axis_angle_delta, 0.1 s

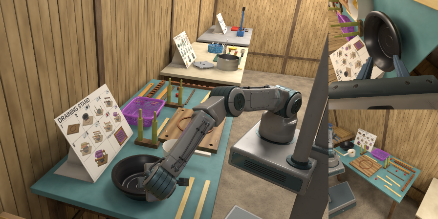R 295 573 141, 60 -51 -61, -46 41 -79, 46. Base. Camera -190 1154 771, 54 -72 -43, -79 -61 4

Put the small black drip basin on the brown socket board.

position: 0.2 0.4 -0.2; rotation: -0.73 -0.17 0.66 1.0
base: 0.0 0.0 0.0
